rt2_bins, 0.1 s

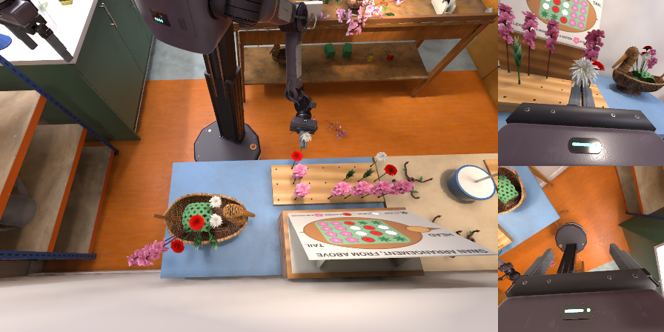R 401 -192 536, 0 -1 -100, 0 -100 1, 110. L 163 516 100, 95 30 1, 29 -94 15, 2. Base. Camera 659 493 960, -34 -16 -92, -39 92 -2

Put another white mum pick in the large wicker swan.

0 128 128 128 128 128 128 0 139 112 128 128 126 125 255 128 128 128
